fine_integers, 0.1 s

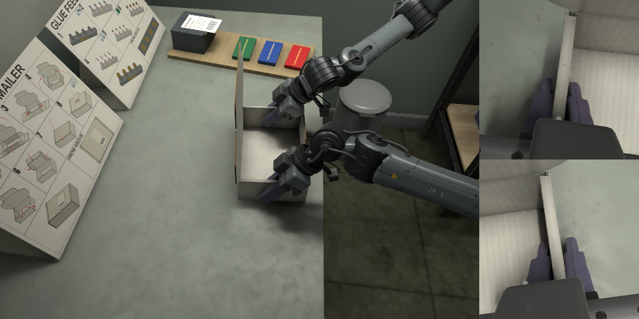R 592 -123 33, 57 -13 -81, -7 -99 11, 17. L 612 121 31, 60 4 -80, -10 -99 -13, 18. Base. Camera 689 630 791, -2 -63 -78, -100 3 0
59182,-12296,3271,28693,-541,9128,1662,61155,12098,3131,-28879,2158,-9493,1790,0,0,0

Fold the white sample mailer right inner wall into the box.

58477,-12228,959,28254,-359,9093,972,61053,12451,2713,-28551,2222,-9476,1365,1,-1,0
